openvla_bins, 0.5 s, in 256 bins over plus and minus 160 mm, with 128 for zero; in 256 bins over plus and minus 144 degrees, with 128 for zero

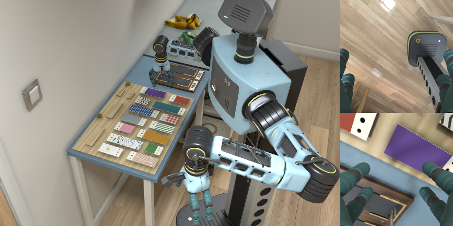R -42 -161 1986, 0 74 67, -99 9 -9, 63, tips 19 -40 131, 19 39 131, -19 40 131, -19 -40 131. L 64 237 1068, -1 74 67, -35 -63 69, 112, tips 19 66 131, 19 -66 131, -19 -66 131, -19 66 131. Base. Camera 1288, 2 -74 -67

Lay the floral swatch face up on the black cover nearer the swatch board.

74 194 53 128 155 153 146 128 128 128 128 128 128 128 128 128 128 128 128 128 129 128 128 128 128 255 128 128 128 128 128 128 128 128 128 128 128 128 128 128 128
